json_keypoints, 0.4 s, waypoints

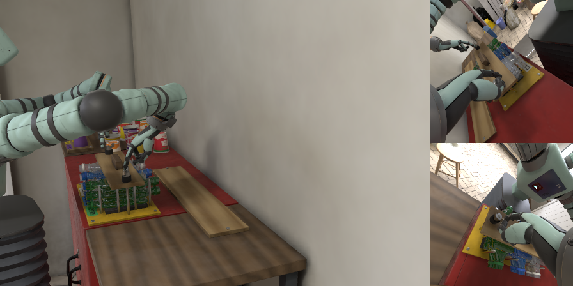R 430 -286 138, 11 -7 -99, -85 51 -13, 0, tips 27 65 80, 24 95 100, 5 34 54. L 434 67 139, 3 14 -99, 19 97 14, 0, tips 27 -65 80, 27 -95 101, 5 -34 54. Base. Camera -54 -1397 506, 52 82 -25, 84 -54 -2
{"right": {"points": [416.5, -277.3, 256.6, 438.2, -291.2, 138.9, 421.1, -281.1, 136.3], "thumb": [27.1, 65.3, 79.8], "index": [23.9, 95.5, 100.5], "middle": [4.7, 33.8, 53.6]}, "left": {"points": [430.6, 50.7, 257.9, 436.1, 76.8, 140.5, 432.3, 57.4, 137.7], "thumb": [27.5, -65.4, 79.6], "index": [26.9, -95.0, 100.5], "middle": [4.7, -33.9, 53.9]}, "base": [0.0, 0.0, 0.000]}

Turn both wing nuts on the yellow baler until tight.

{"right": {"points": [413.8, -274.0, 265.0, 436.8, -287.2, 147.5, 419.2, -277.1, 144.7], "thumb": [27.0, 65.2, 79.8], "index": [20.9, 60.5, 105.5], "middle": [4.7, 33.8, 53.5]}, "left": {"points": [430.9, 46.0, 265.8, 436.9, 72.1, 148.4, 432.7, 52.8, 145.6], "thumb": [28.3, -65.6, 80.0], "index": [23.9, -61.0, 106.5], "middle": [4.4, -33.8, 54.4]}, "base": [0.1, -0.1, 0.000]}
